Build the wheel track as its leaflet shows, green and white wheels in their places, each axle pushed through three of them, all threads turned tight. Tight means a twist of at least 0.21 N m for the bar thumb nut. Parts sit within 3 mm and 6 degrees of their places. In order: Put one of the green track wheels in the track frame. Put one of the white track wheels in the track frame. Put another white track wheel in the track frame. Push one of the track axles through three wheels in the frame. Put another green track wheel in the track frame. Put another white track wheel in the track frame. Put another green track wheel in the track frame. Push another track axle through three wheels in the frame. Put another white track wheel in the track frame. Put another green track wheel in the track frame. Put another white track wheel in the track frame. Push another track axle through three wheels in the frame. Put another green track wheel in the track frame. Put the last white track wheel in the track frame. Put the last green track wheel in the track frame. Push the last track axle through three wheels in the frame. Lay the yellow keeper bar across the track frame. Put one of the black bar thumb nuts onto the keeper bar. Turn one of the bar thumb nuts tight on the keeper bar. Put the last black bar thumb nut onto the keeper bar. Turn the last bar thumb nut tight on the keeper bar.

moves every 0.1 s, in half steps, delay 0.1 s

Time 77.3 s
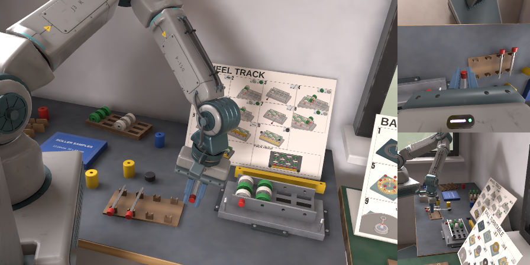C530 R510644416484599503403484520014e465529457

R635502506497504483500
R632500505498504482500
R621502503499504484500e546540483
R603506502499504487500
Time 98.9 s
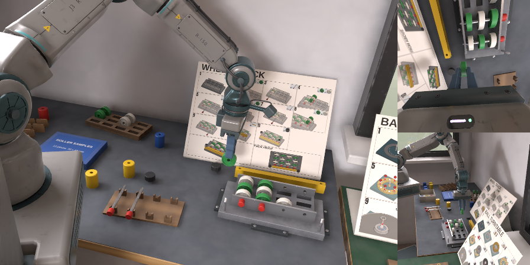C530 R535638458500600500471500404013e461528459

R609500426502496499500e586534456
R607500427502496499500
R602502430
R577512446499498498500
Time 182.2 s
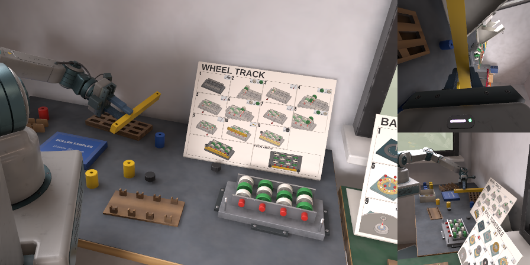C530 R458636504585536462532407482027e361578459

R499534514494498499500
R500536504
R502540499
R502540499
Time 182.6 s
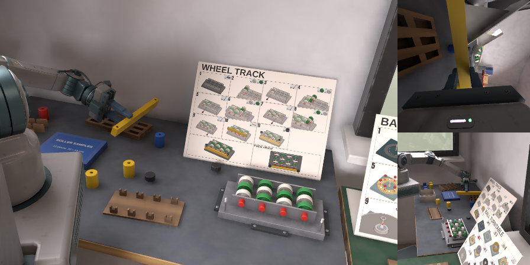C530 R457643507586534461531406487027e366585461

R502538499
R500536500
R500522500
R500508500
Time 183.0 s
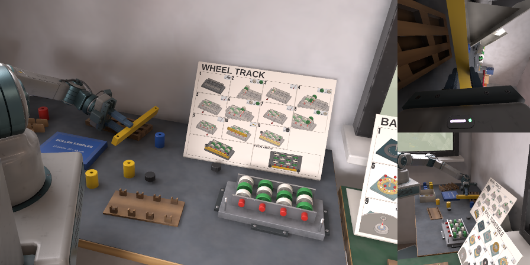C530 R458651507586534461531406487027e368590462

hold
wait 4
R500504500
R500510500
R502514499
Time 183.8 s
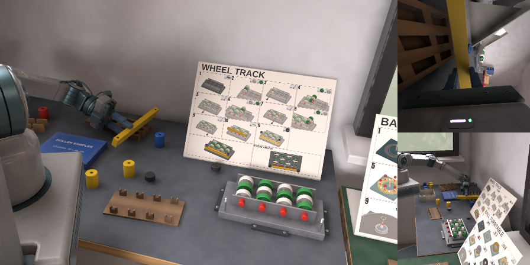C530 R458651507586534461531406486027e369591462

R502514499
R502512499
R500508500
R500506500
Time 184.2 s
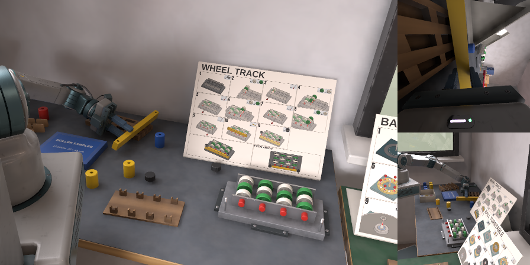C530 R458654507586534461531406486027e370593462

R500506500
R500506500498500501500
hold
hold
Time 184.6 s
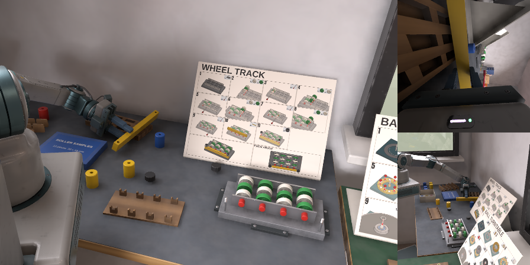C530 R458655507586533462530406486027e370593462

R500506500499500503507
hold
R500506500498500504510
R500506500498500504506
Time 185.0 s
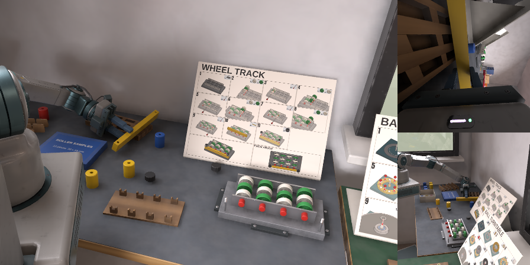C530 R458655507586533461530406486028e370594462

hold
hold
R500500500500500500504
hold
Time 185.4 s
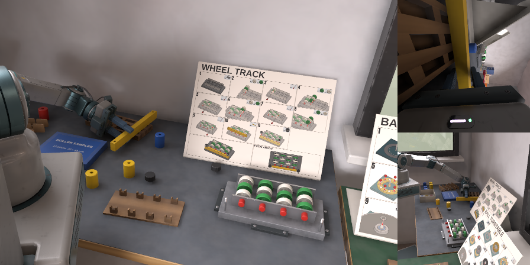C530 R458656507586534461531406487034e370593462

R500498500500500500504
hold
R497498502
R489496505
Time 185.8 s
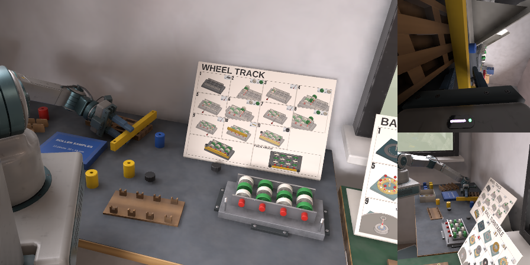C530 R458655507586534461531406487041e370593462

R484494508
R481492507
R482492509
R480492510
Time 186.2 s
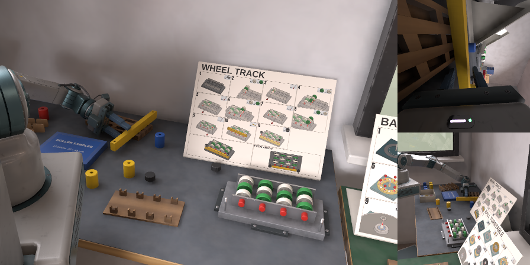C530 R455654508586534461531406486041e369593462

R485494507
hold
hold
hold
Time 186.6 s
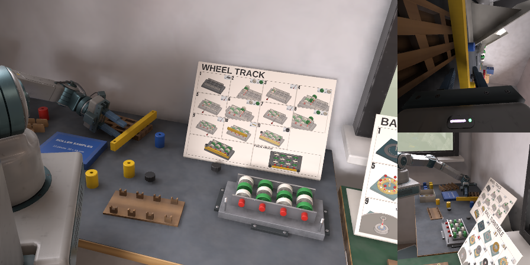C530 R452653510586534461531406486041e369592462

R500480500
R500456500
R500440500e482468494
R500442500502500503497
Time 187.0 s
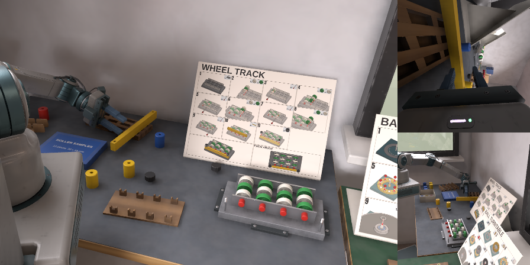C530 R452647510586534461531406486041e368589462

R506464501512500523500
R514488503521500546500
R517502504526500557500
R513508506528500560497
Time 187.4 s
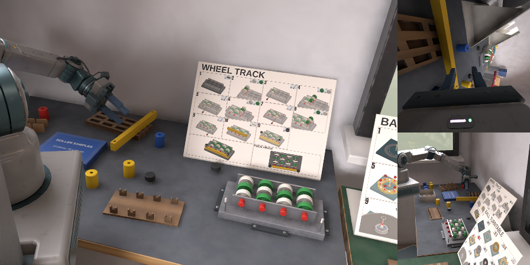C530 R454641510576556466551417477038e366574462

R510508508528500560500
R512506509527500563500
R511504507527500563500e613378515
R510502508529500562497
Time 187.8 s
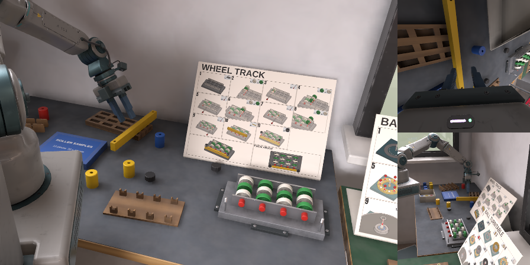C530 R456643511543588480581453464035e380546467

R508500509528500560500
R508496509526500557500
R506496506516500537500
R501498502507500515500
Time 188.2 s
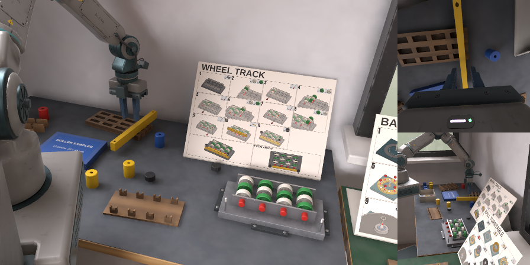C530 R458643513503600499591497459032e409526467

hold
hold
hold
hold
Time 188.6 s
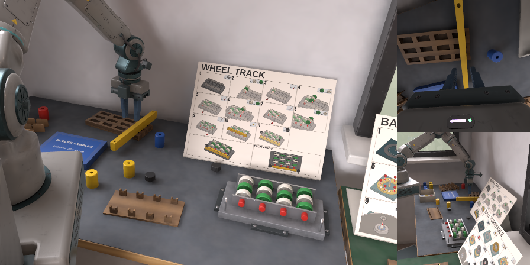C530 R458643513500600500591500459032e414524467

hold
R506514510
R513530520
R512540523
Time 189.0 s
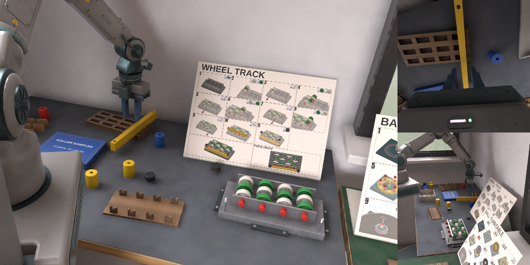C530 R458645515500600500591500459032e414525467

R510540520
R505538511
R503536505
R501522502
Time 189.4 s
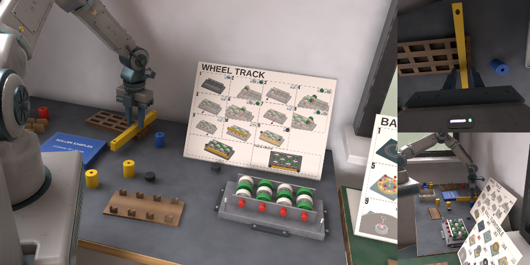C530 R460653518500600500591500459032e417533471

hold
hold
R499500498502500499476
hold
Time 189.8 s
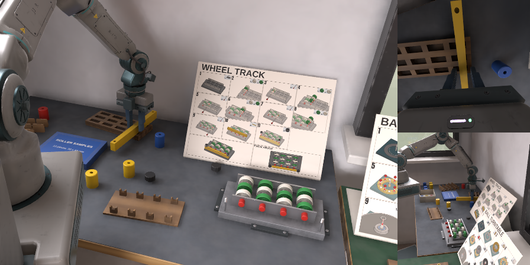C530 R460655518500600500591500459030e418535472

R500500500500500500500
hold
hold
hold
R500486500
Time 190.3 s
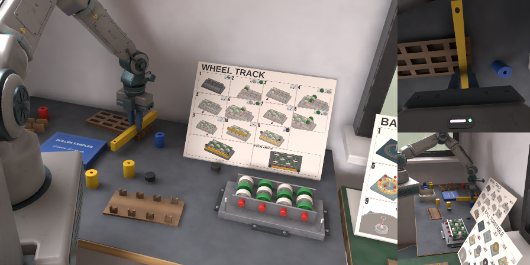C530 R460655518501600500591500459016e417535472

R502466499
R508438490500496500500e490460480
R519424477500490500500
R544444449500476500500
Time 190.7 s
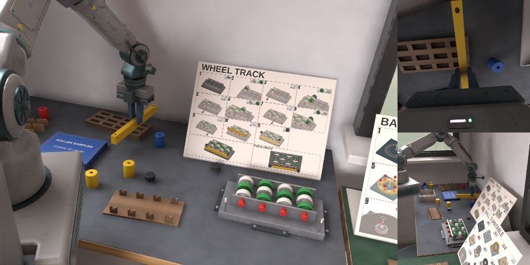C530 R461646517501600500592500461016e416530470

R570476419498462501500
R582496405498456501500
R584498404500454500500
R583500402499454498500
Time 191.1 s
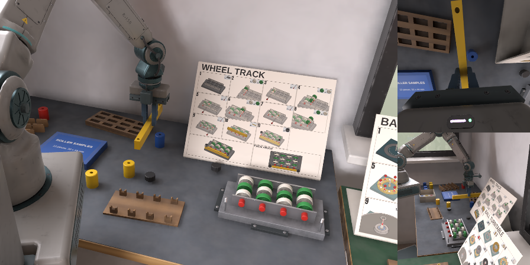C530 R475641500500600500599500488016e427519463

R583500402499454498500e578474463
R584500404500454500500e579478461
R585498405500454500500e583482456
R588498406497454499500e587486451
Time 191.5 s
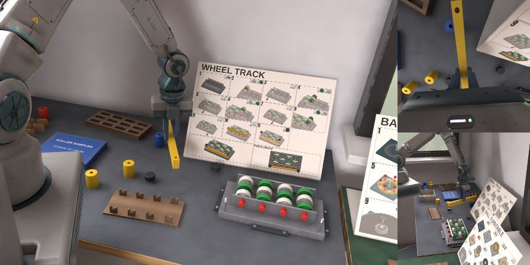C530 R493642480500600501598500522016e445513455

R587498409499454498500e584490446
R587500409500454500500e582494442
R590498409500454500500e579500442
R594498412500454500500
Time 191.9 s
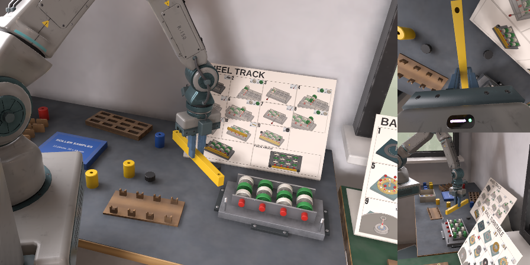C530 R512642460500600500585500553016e463511444

R592500413500456500500
R595498413499456498500
R596498415499454498500
R594500416500454500500
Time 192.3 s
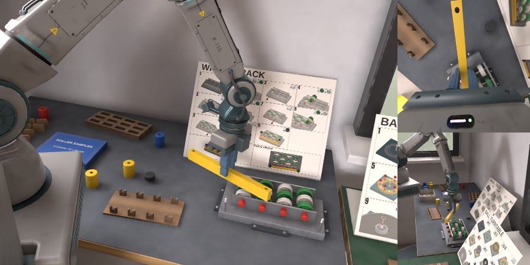C530 R532641442500600500562500578016e479512430

R596500415500454500500
R596498415500454500500e554528436
R587498423499458498500e550530436
R552500451499474498500e531518455
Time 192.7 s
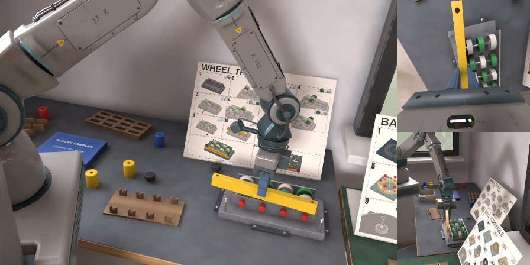C530 R552642424499600500533500595016e492517416

R519500481e512506481
R500498500e502500499
Re498500501
hold
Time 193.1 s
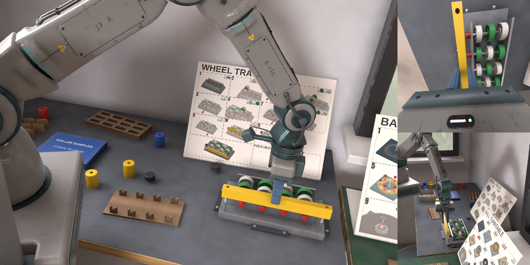C530 R556642420500600500525500597016e496520410

hold
hold
hold
R499504503503498501500
R499510503504496502500
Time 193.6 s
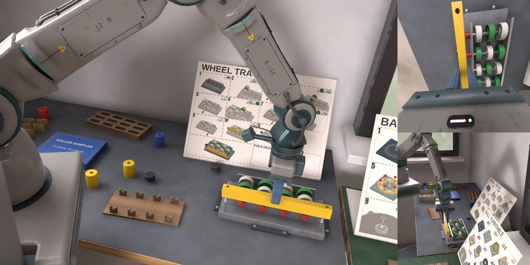C530 R556642420500600500525500597016e496520410

R500512500e512508488
R500512500e510508489
R500512500e507508493
R498512501e505508497
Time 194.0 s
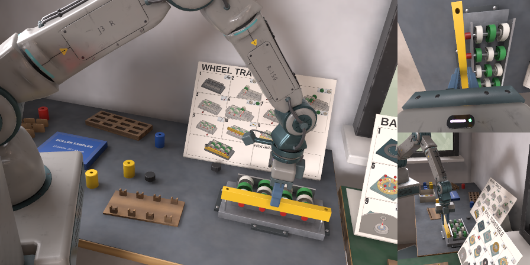C530 R557644420499600501524499597016e498521408

hold
hold
hold
R500512500
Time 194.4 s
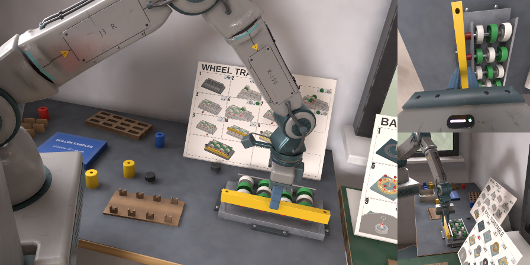C530 R556646420499600501524499597016e499522408

R500526500
R500532500
R500528500
R498524501
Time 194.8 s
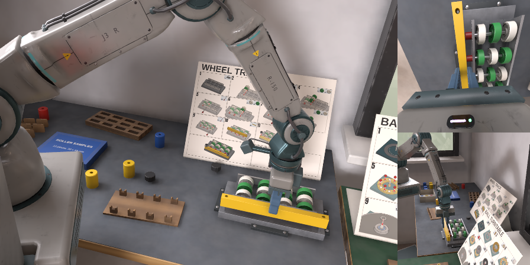C530 R556650420499600501524499597016e500525408

R500518500
R500510500
hold
hold
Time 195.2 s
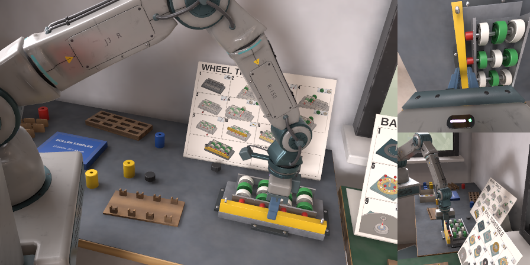C530 R556654420499600501524499597016e502528408

R500504500500500500510
R500504500500500500508
hold
hold
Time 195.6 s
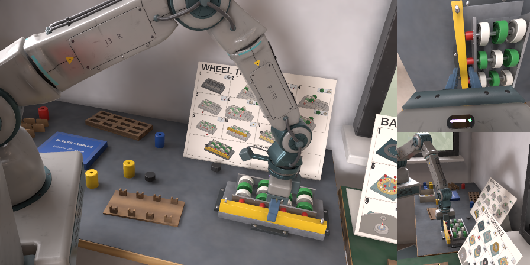C530 R556654420499600501524499597024e502528408

R498488501
R500470500
R484456508
R453456522500500500503
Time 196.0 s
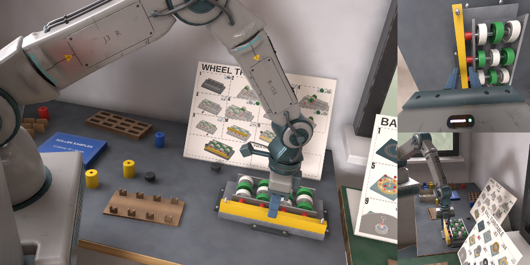C530 R556650421499600501524499597024e501526408

R422470541500500500505
R399486553
R389496557498500501504
R385500557
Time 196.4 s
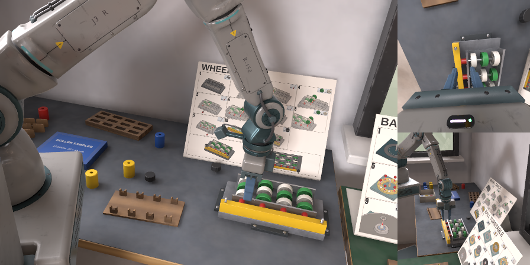C530 R539645429499600501524499597033e492515412

R385500557500500500503
R385500557e443472552
R386500559500500500504
R386500559
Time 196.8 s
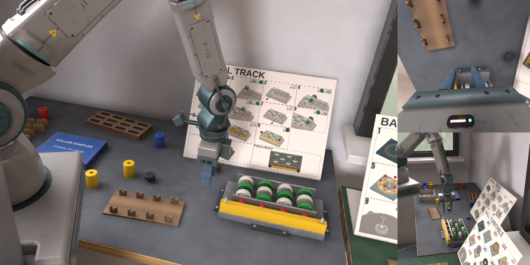C530 R514645441500600501524499597040e481508422

R385500557498500501503
R385498557
R391500556500500500503
R399504550
